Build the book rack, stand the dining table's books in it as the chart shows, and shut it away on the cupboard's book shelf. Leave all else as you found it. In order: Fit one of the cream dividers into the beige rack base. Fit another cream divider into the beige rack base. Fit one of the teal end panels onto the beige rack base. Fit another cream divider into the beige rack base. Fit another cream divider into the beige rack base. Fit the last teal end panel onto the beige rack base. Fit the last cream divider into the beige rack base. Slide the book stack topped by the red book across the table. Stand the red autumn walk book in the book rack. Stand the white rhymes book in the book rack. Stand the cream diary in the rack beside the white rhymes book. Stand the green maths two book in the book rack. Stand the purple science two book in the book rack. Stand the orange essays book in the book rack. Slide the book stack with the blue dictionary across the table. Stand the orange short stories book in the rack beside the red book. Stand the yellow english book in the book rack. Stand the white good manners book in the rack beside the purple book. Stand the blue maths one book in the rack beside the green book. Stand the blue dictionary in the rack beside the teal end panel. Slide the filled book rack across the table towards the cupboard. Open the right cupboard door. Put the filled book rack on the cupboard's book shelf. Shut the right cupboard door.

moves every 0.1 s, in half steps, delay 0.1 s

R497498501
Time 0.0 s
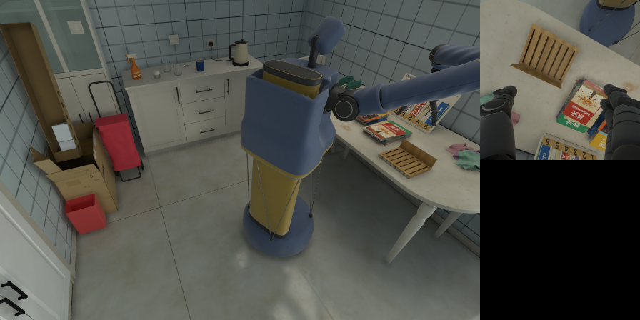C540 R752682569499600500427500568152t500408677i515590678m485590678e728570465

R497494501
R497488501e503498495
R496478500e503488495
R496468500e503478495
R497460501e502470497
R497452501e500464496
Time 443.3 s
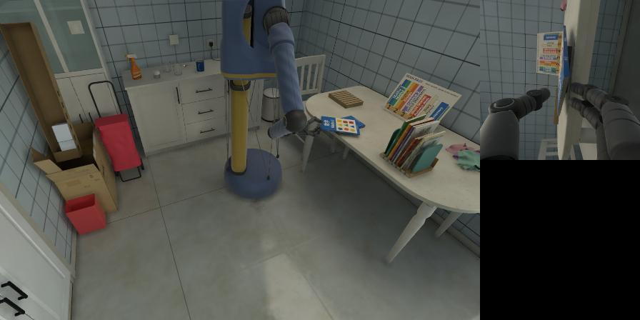C540 R644742640594501533499600498035t500470677i515528678m485528678e569668534

R546500517500502500500e487512507
R526498508e492502502
hold
hold
Rt500505500i500496500m500496500
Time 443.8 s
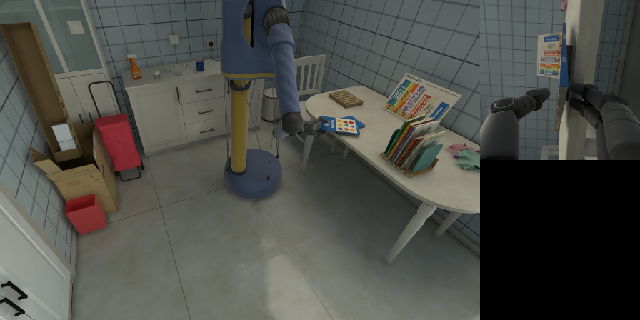C540 R653743643595500531500600500035t500470677i515528678m485528678e566671536

hold
Rt500505500i500496500m500495500
Rt500505500i500496500m500495500
Rt500505500i500496500m500496500
Rt500505500i500496500m500495500
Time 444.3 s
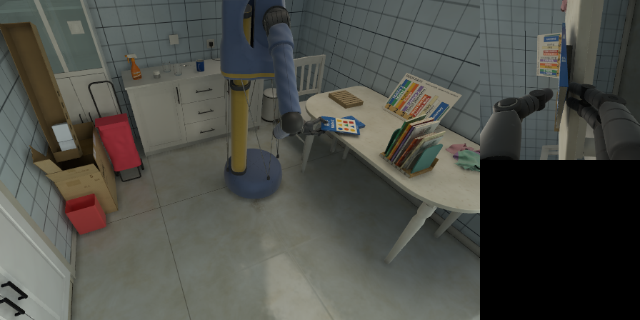C540 R653743643595500531500600500024t500477677i515523678m485522678e566671536

Rt500505500i500496500m500495500
Rt500505500i500496500m500495500
Rt500505500i500496500m500495500
Rt500505500i500496500m500495500
Rt500505500i500496500m500495500
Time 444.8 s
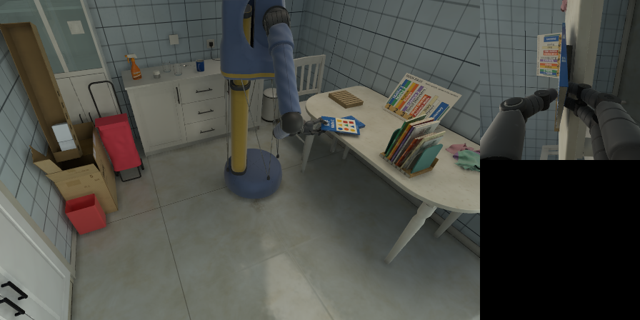C540 R653743643595500531500600500011t500484676i515518678m485516678e567671536

Rt500499500i500496500m500501500
Rt500502499i500499500m500498499
Rt500511495i500493497m500491496
Rt500519491i500488494m500485494
Rt500522489i500484493m500482492
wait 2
R502466501504500514500e479464468
R507432499508500530500e474428440
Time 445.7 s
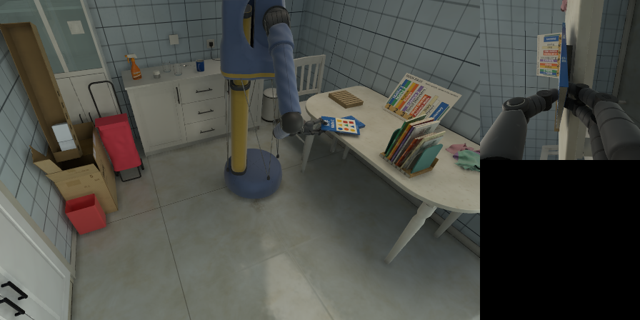C540 R653743643595500531500600499003t500488676i515514677m485513678e567671536

R511412497509500537500e489404430
R515412497510500535500
R523416497510500535500
R527418497510498535500
R531420494510498535500
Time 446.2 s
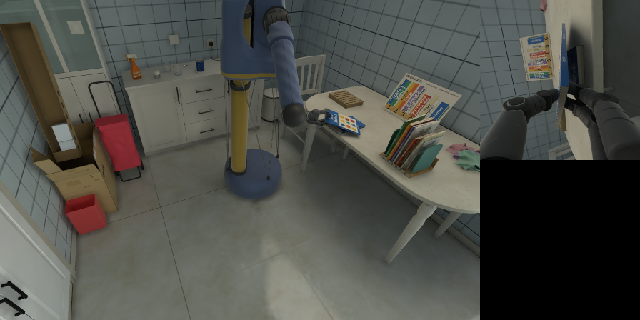C540 R656727642592524531473596506003t500488676i515514677m485514678e565651522

R532424493510498535500
R537430491510500535500
R537436491509500533500
R539442492508498530500e501402470
R540448490508498527500
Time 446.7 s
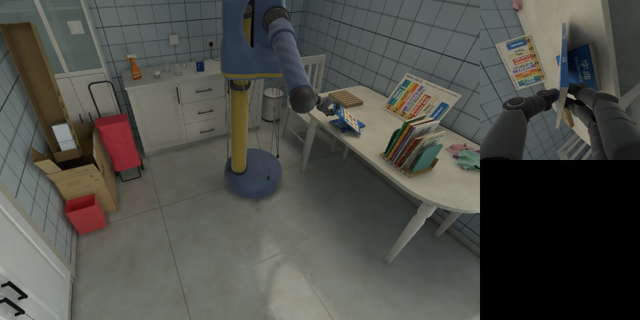C540 R666708640579551535442580514003t500488676i515514677m485514678e569625511

R541452489508498527500
R543454490508498527500
R545456489507500529500
R548458488507500529500
R555458488507498532500
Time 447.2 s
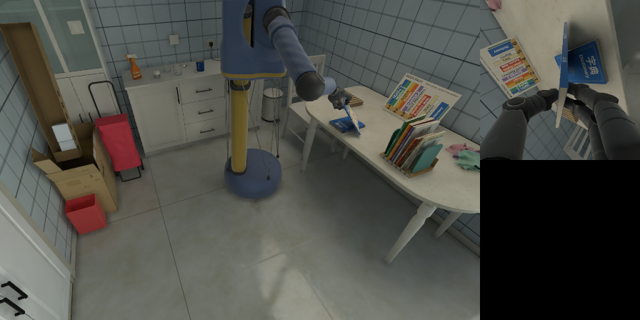C540 R676697638564566539424563518003t500488676i515514677m485513678e574609507

R563458485510498535500
R569458484511500538500
R572460483508500539500
R575460485508500539500e587494524
R571460485509502537500e581490523
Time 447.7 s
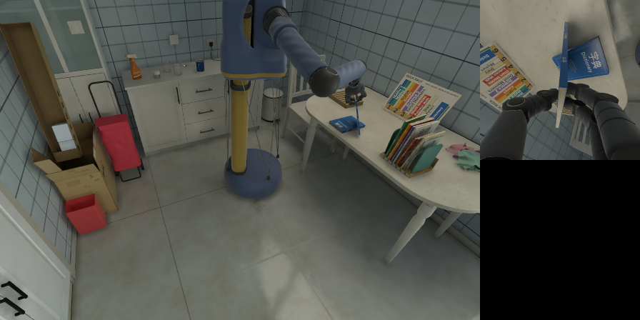C540 R691689633541579545409535522003t500488676i515514677m485513678e589606510

R543466481510508531500
R508472477512516523500
R465478473513526514500
R434486470512532507500
R422490467511534504500
